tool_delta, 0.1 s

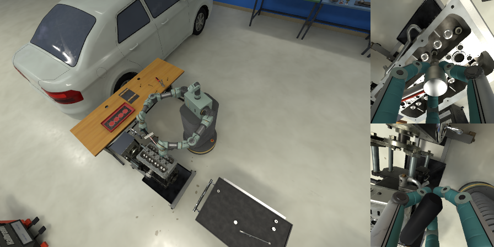R -616 1565 820, -14 98 -16, 75 21 63, 4, tips 0 -10 147, 9 5 147, -9 5 147. L -348 1544 507, -7 99 -11, 64 -5 -76, 15, tips 0 21 146, 12 -5 146, -12 -5 145. Base. Camera 2515, -7 87 49, 100 9 0

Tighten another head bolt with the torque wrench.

R500500503500500500496t500504499i500500499m502495498 L501500503500500500510t501465476i468525466m523521481 B500500500
